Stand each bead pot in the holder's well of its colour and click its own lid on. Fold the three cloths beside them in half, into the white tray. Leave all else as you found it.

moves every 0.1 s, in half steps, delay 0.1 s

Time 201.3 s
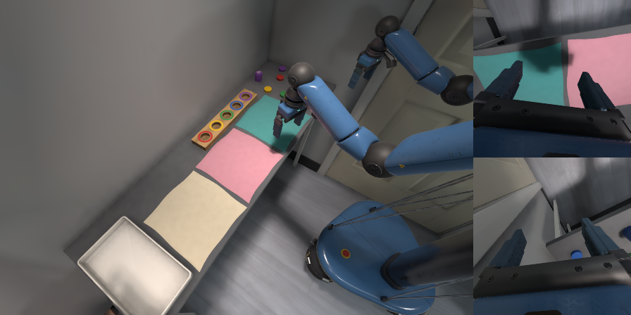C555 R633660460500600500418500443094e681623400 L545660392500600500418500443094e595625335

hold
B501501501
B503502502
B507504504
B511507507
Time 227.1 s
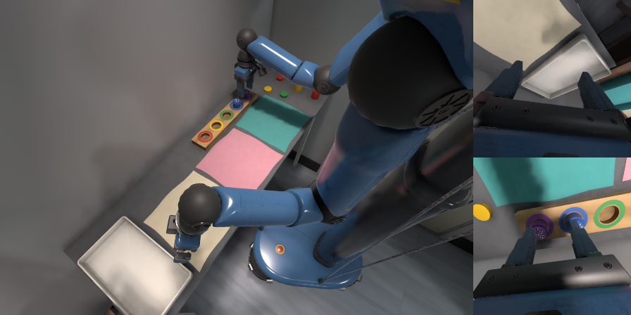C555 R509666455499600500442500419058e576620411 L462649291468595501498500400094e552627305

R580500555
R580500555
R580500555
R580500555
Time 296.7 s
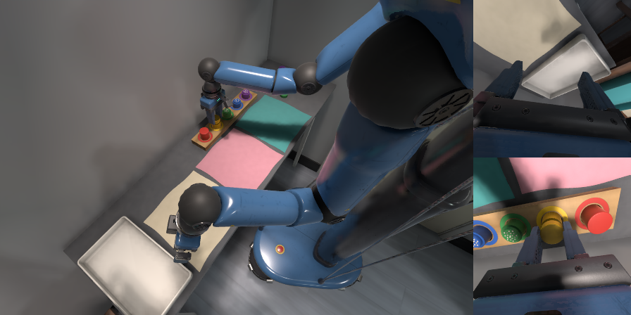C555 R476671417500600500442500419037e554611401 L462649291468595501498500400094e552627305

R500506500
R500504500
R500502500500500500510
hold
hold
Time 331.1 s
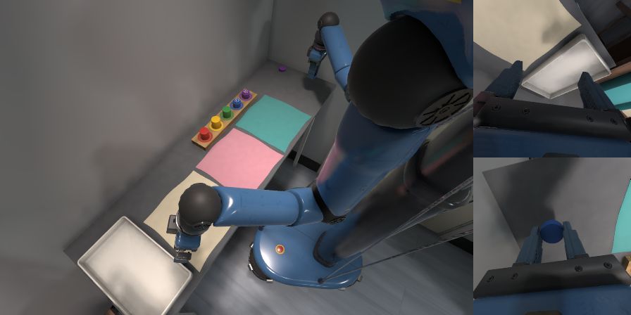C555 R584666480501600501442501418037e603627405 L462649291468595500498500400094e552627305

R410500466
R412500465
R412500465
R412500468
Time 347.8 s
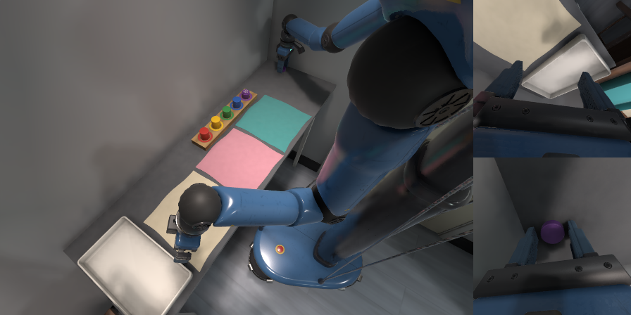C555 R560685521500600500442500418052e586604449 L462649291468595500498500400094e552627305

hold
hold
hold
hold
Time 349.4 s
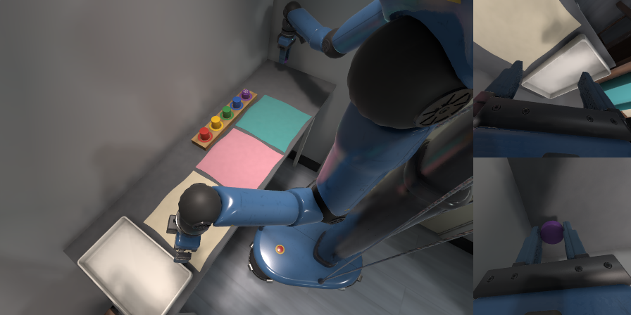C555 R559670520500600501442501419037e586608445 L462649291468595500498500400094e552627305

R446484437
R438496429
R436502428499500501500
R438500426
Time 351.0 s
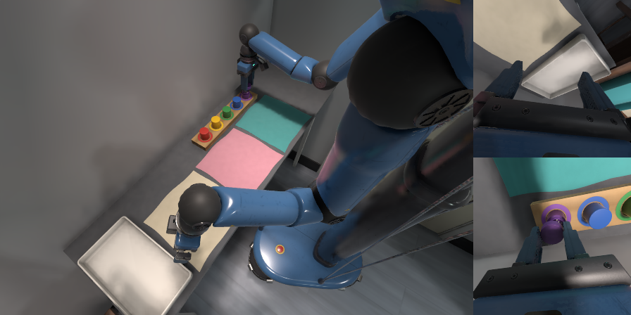C555 R509667463500600500442500419037e573618415 L462649291468595501498500400094e552627305

R500510500
hold
hold
R501504499
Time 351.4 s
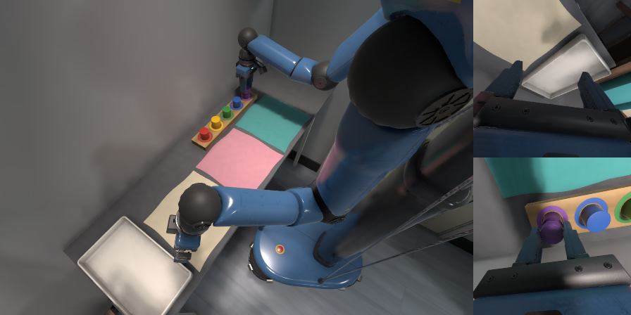C555 R509670462500600500442500419037e573618415 L462649291468595500498500400094e552627305

R500508497
R499508499
R500508500
R501508501
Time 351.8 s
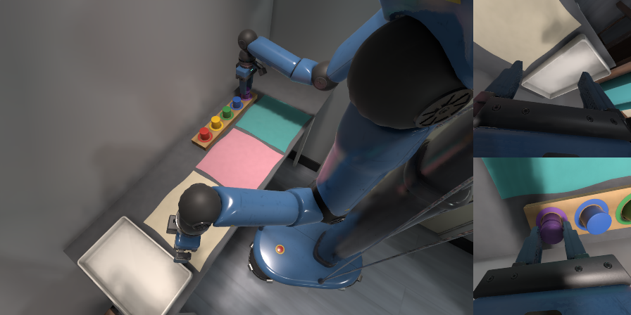C555 R509671462500600500442500419037e573618415 L462649291468595501498500400094e552627305

R500508500
R500504500
R500500500500500500510
hold
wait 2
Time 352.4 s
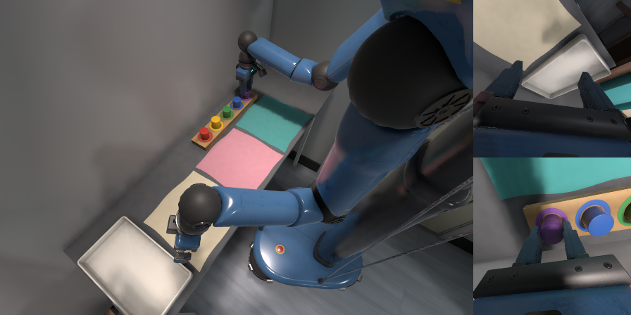C555 R509673462500600500442500419037e573618415 L462649291468595501498500400094e552627305

hold
hold
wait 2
R500494500
R500486500
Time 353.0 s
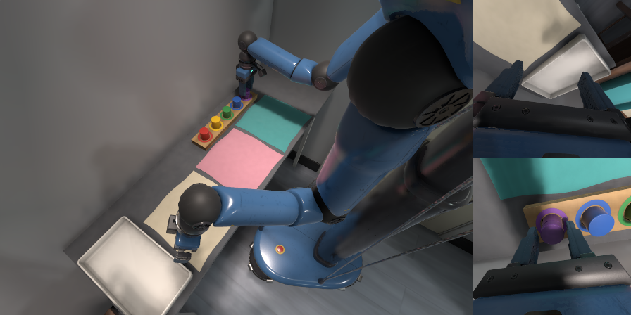C555 R509673462500600500442500419047e573618415 L462649291468595501498500400094e552627305

R500484500
R500486500
R500490500
hold
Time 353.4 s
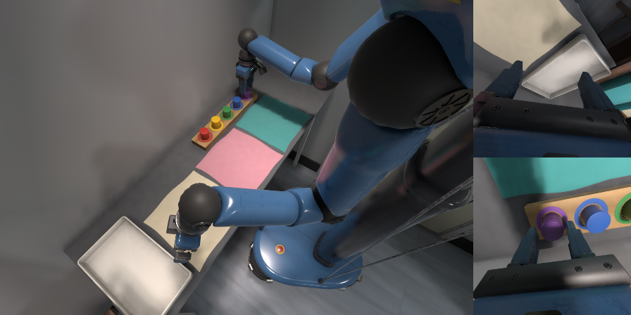C555 R509670462500600500442500419047e573618415 L462649291468595500498500400094e552627305

hold
R500500500500500500466
hold
hold
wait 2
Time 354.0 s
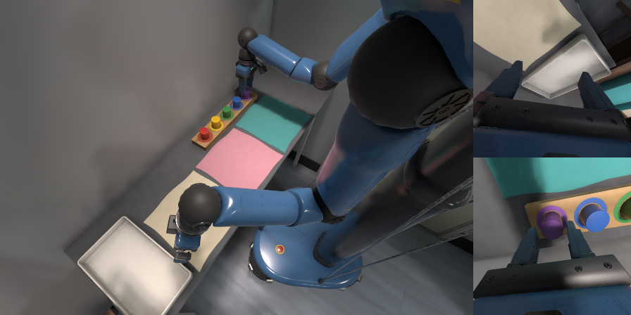C555 R509669462500600500442500419042e573618415 L462649291468595500498500400094e552627305

hold
hold
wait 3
R500502500
R500506500
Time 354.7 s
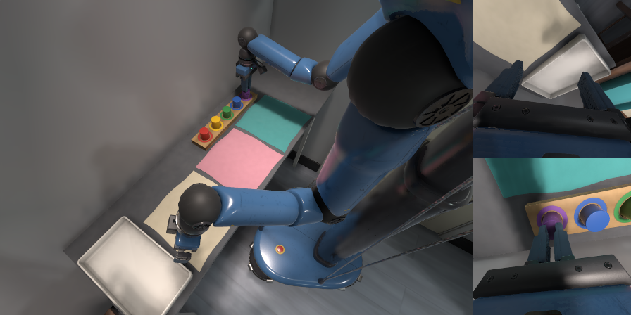C555 R509669462500600500442500419013e573618415 L462649291468595500498500400094e552627305

R500508500
R501508499
R501512499
R501516499
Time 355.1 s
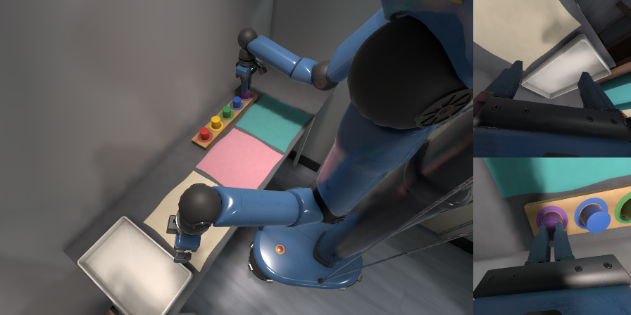C555 R509670462500600500442500419013e573618415 L462649291468595501498500400094e552627305

R501520499
R504524499
R504528499
R504530499
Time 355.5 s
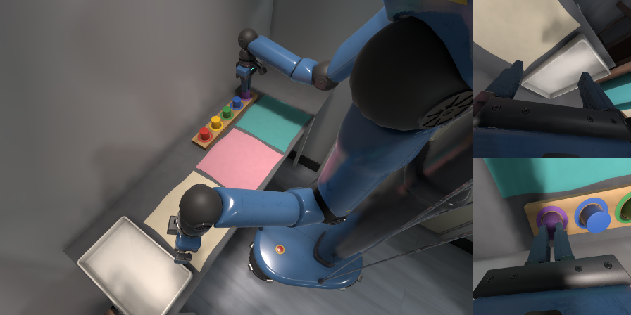C555 R509670462499600501442500419013e573618415 L462649290467595501498500400094e552627305

hold
hold
hold
R501524499
R501518499
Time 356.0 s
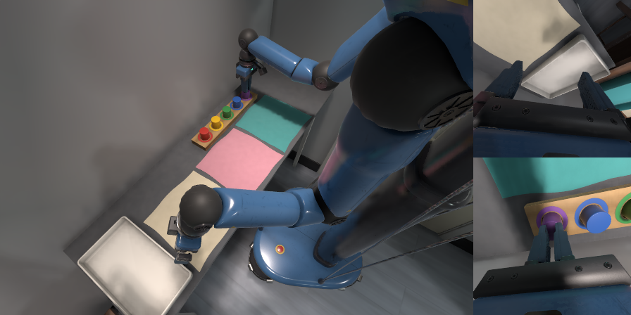C555 R509671462499600501442500419013e573618415 L463649290467595501498500400094e552627305

R501512499
R501504499
R500500500
R500496500500500500535
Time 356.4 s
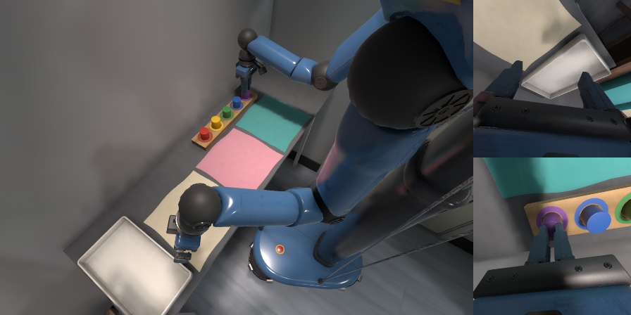C555 R509670462500600500442500419013e573618415 L462649291468595500498500400094e552627305

R500494500
hold
hold
hold
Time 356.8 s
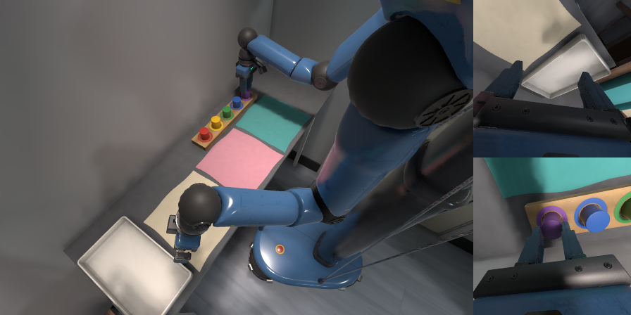C555 R509670462500600500442500419039e573618415 L462649291468595501498500400094e552627305

hold
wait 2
R501506499
R500512500
R500514500
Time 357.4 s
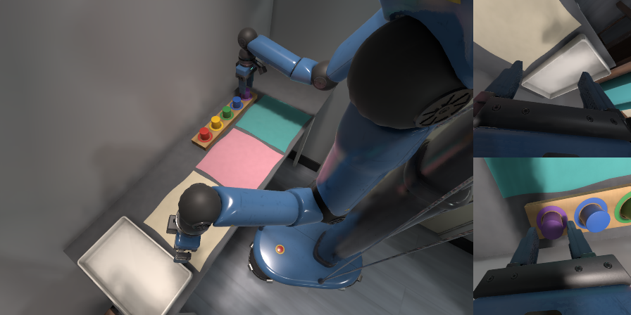C555 R509670462500600500442500419048e573618415 L462649291468595501498500400094e552627305

R500512500
hold
R500502500
R500500500500500500484
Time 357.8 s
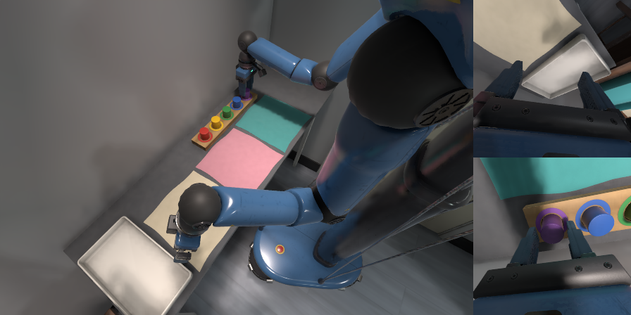C555 R509673462500600500442500419048e573618415 L462649291468595500498500400094e552627305

hold
hold
hold
hold
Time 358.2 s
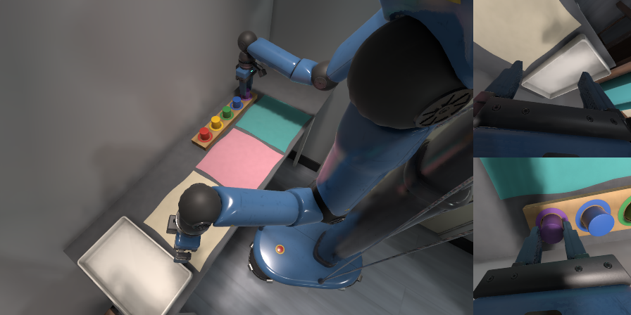C555 R509673462500600500442500419037e573618415 L462649291468595501498500400094e552627305

hold
R500500500500500500494
hold
hold
R500498500
R500496500
R500494500
R500494500
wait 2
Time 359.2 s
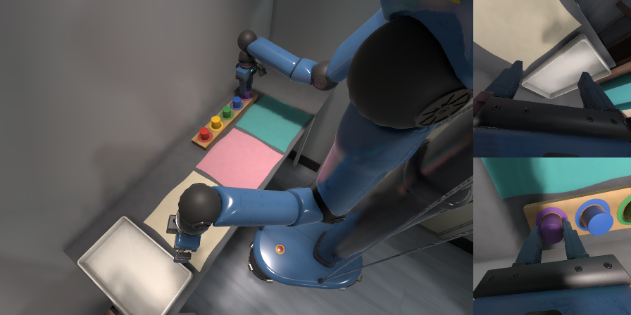C555 R509672462500600500442500419037e573618415 L462649291468595500498500400094e552627305

hold
R500502500
hold
R501504499
hold
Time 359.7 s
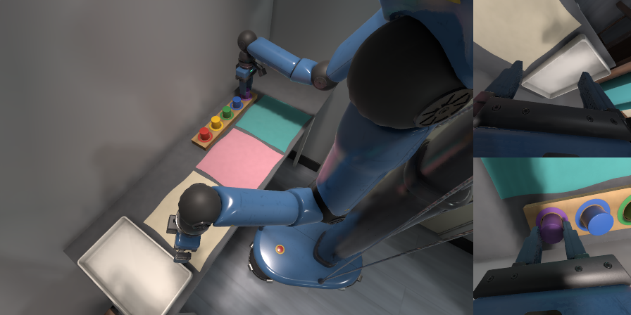C555 R509672462500600500442500419037e573618415 L462649291468595500498500400094e552627305

R500502500
hold
hold
R500500500500500500521
hold
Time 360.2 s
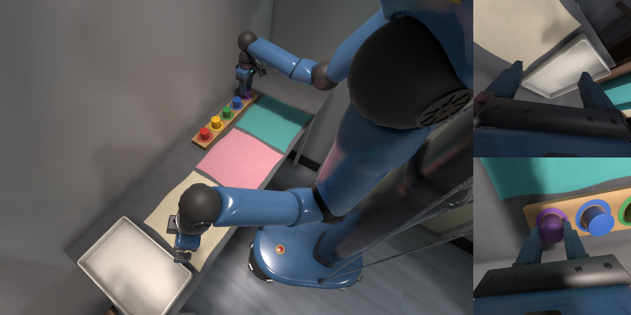C555 R509673462500600500442500419037e573618415 L462649291468595501498500400094e552627305

hold
hold
hold
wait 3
R500494500 L499502507500502500500
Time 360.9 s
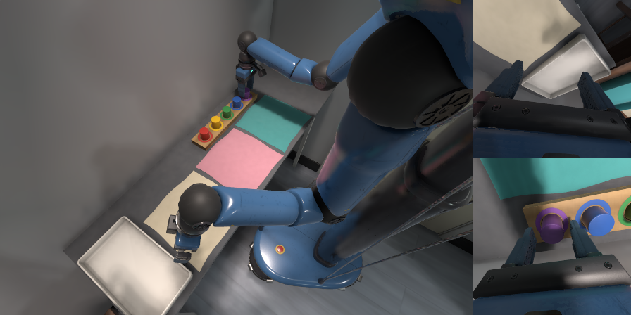C555 R509673462500600500442500419058e573618415 L462649291468595501498500400094e552627305

R500486500 L499504518500506500500
R500474500 L498508534499514499500
R503466500 L495514548496522499500
R507468498500496500500 L494518561496528499500
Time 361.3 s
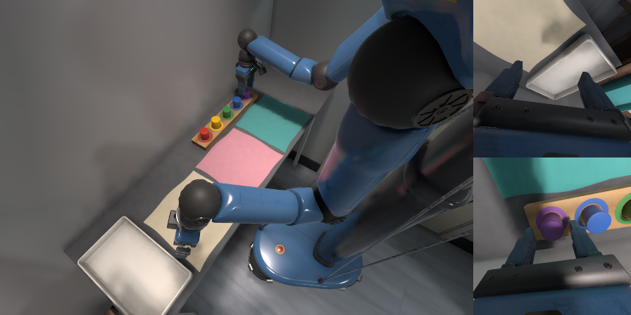C555 R509670462500600500442500419058e573618415 L462650295468595502492499400094e553627305

R513476496500490500500 L494520572494532497500
R520486494500482500500 L494522578494532497500
R524494492500476500497 L494522578497534497500
R525500491500472500500 L497520578496534496500
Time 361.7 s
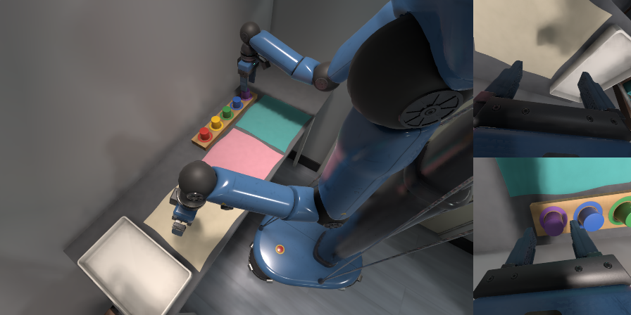C555 R511664461500600500448500414058e575619414 L460655310471595504470495405094e552627303

R528502491500472500500 L501518576494534497500
R530502490499472499500 L510518573496534499500
R528502491500472500500 L517516572497534497496
R530502490500472500500 L521514570496534496500
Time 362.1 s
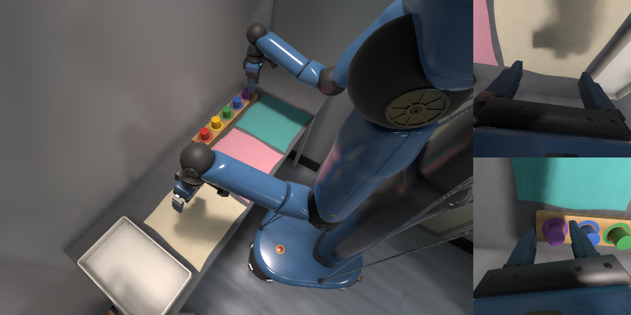C555 R517664459500600500468500405055e580621412 L461659327474596507446492416094e549627302

R530502490500472500500 L525512566494534497492
R528502491500472500500 L531510563496534499500
R530502492500472500497 L537510563496534496496
R531502491501472499500 L544510561496534496500
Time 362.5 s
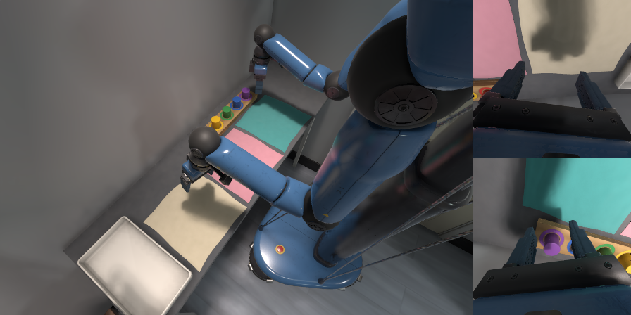C555 R524665457499600500489500401055e585624408 L466662342478597510426490434086e547628301

R530502490501472499500 L548506560494534497496
R530500490500470500500 L551506557494534497500
R530502490499470499500 L551506557496534496496
R528502491499472499500 L551506557496534496500
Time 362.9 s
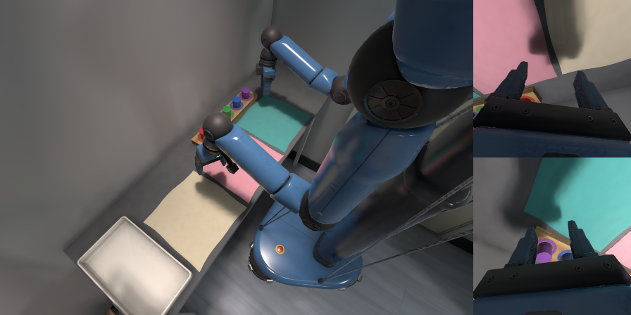C555 R530665455500600500512500401052e590625405 L477664356483598510411489456078e546628301

R528502491500472500500 L551506557496532496496
R528502491500472500497 L552506558496532496500
R530502490500472500500 L552506558496534496496
R530502490500472500500 L551506557496534499500
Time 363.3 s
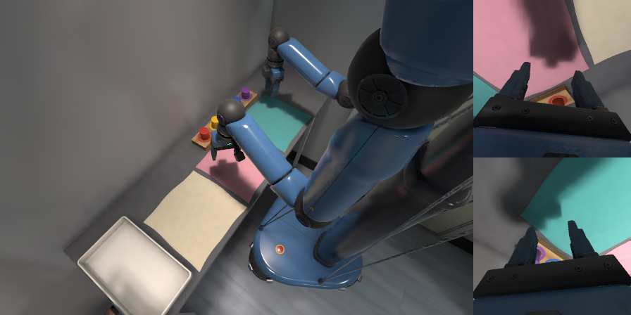C555 R537666453500600500533500406052e595626401 L488666369488599509402490480070e544628303

R530502490500472500500 L551506557494534497495
R528502491500472500500 L551506557496534496500
R528502491500472500500 L551506557496534496496
R528502491500472500500 L551506557496534496500
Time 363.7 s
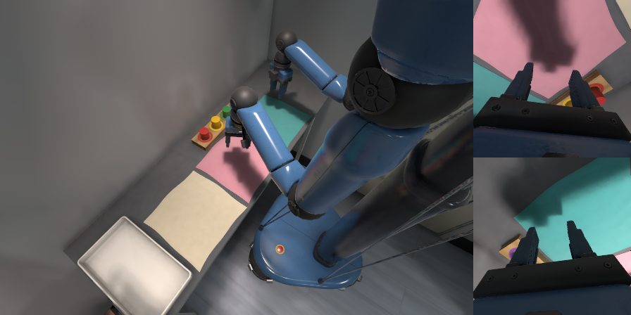C555 R543666451500600500553500415049e600627397 L500667381492599508401492507061e541628308

R528504491500472500497 L552504558496534496496
R525508491501472499500 L551504557494534497500
R520508494501472499500 L551506557494534497496
R518512495500476500500 L551506557496532496500
